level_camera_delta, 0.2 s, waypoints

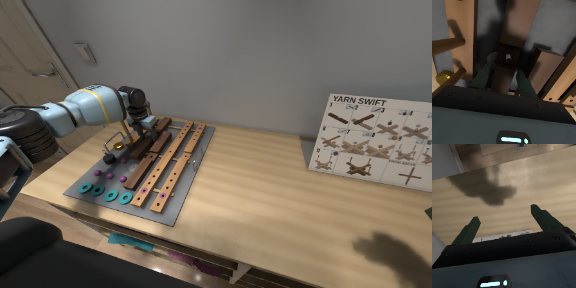R 443 259 88, 0 100 0, -98 0 21, 110. L -315 447 518, 0 100 1, 97 0 -25, 56. Base. Head 14 43. Camera 489, 0 68 73, 100 0 0

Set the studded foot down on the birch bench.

R500500500 L500507500 B500500500 E499499
